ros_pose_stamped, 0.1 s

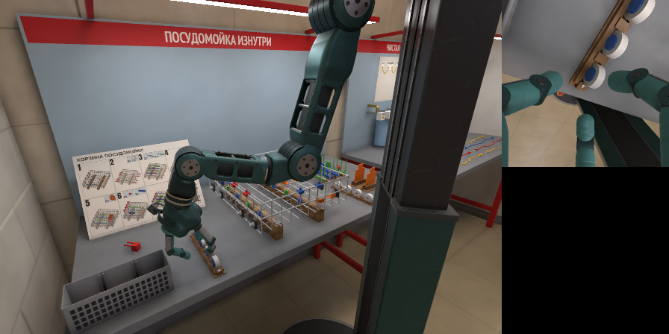R 395 166 96, -11 -30 -95, -64 -71 30, 48, tips 0 -32 153, 28 16 152, -28 16 153. Base. Camera 105 633 505, 26 -90 -34, -96 -27 -4
pose: {position: {x: 0.3949, y: 0.1661, z: 0.0964}, orientation: {x: 0.925, y: -0.344, z: 0.003, w: 0.164}}
gripper: {position: 0.0479}
thumb: {thumb_x: 0.0000, thumb_y: -0.0323, thumb_z: 0.1525}
index: {index_x: 0.0279, index_y: 0.0161, index_z: 0.1522}
middle: {middle_x: -0.0278, middle_y: 0.0161, middle_z: 0.1528}
base: {forward: 0.0000, left: 0.0000, turn_left: 0.000}

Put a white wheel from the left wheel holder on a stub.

pose: {position: {x: 0.3772, y: 0.1442, z: 0.0745}, orientation: {x: 0.908, y: -0.375, z: -0.001, w: 0.187}}
gripper: {position: 0.0477}
thumb: {thumb_x: 0.0000, thumb_y: -0.0316, thumb_z: 0.1524}
index: {index_x: 0.0281, index_y: 0.0160, index_z: 0.1522}
middle: {middle_x: -0.0280, middle_y: 0.0160, middle_z: 0.1528}
